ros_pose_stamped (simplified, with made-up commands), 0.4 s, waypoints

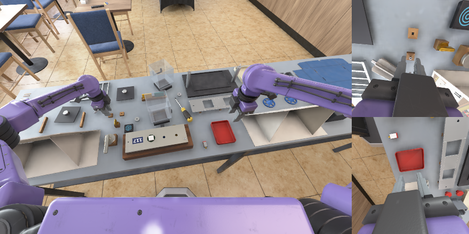R 450 -253 184, 1 0 -100, 98 18 1, 34. L 566 383 46, 0 0 -100, -100 -7 0, 24. Base. Head 0 57. Camera 120 0 683, 54 0 -84, 0 -100 0
right_pose: {position: {x: 0.4500, y: -0.2527, z: 0.1836}, orientation: {x: 0.640, y: 0.769, z: 0.001, w: 0.002}}
right_gripper: {position: 0.0344}
left_pose: {position: {x: 0.5657, y: 0.3832, z: 0.0456}, orientation: {x: -0.731, y: 0.682, z: 0.001, w: 0.000}}
left_gripper: {position: 0.0239}
base: {forward: 0.0000, left: 0.0000, turn_left: 0.000}
head: {pan: -0.001, tilt: 1.001}

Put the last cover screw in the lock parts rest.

right_pose: {position: {x: 0.4495, y: -0.2528, z: 0.1836}, orientation: {x: 0.640, y: 0.769, z: 0.002, w: 0.003}}
left_pose: {position: {x: 0.5602, y: 0.3730, z: 0.1751}, orientation: {x: -0.719, y: 0.695, z: 0.000, w: 0.001}}
head: {pan: 0.000, tilt: 0.999}
